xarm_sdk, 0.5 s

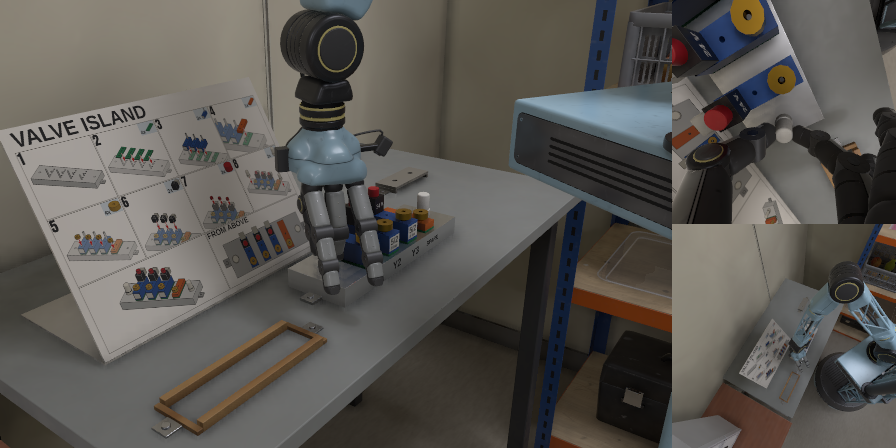R 368 383 71, 0 0 -100, -100 3 0, 14, tips 0 -20 176, 30 106 171, 0 18 178, -30 107 170. Base. Camera -406 702 460, 84 -37 -39, -40 -91 -1
arm.set_servo_cartesian([367.8, 382.9, 70.8, -179.7, 0.2, -91.8])
arm.set_gripper_position(80)
arm.move_thumb(0.0, -20.1, 175.6)
arm.move_index(30.3, 106.2, 170.6)
arm.move_middle(0.0, 17.5, 177.6)
arm.move_ring(-30.3, 106.8, 170.1)
base.move(0.0, 0.0, 0.0)

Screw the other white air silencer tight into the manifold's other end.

arm.set_servo_cartesian([366.5, 382.7, 70.7, -179.8, 0.2, -100.8])
arm.set_gripper_position(91)
arm.move_thumb(0.0, -21.4, 175.6)
arm.move_index(30.3, 99.6, 175.1)
arm.move_middle(0.0, 18.4, 177.7)
arm.move_ring(-30.3, 98.6, 175.0)
